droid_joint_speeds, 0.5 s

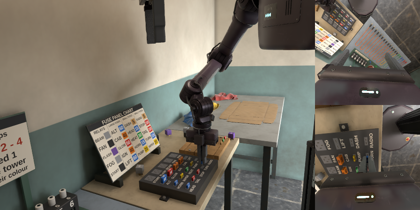R joints 11 43 -53 100 -62 -51 61, 298 -178 67, 0 0 -100, -80 61 0, 4. L joints 132 23 -121 95 -75 37 156, 499 116 515, 0 0 -100, 0 100 0, 110. Torso joints 928. Base. Camera 578 645 498, -14 -96 -24, -99 16 -5

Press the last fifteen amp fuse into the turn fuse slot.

[0.00, 0.00, -0.01, -0.02, 0.03, 0.00, -0.02, 1.00, 0.00, 0.00, 0.00, 0.00, 0.00, 0.00, 0.00, 0.00, 0.000, 0.000, 0.000, 0.000]
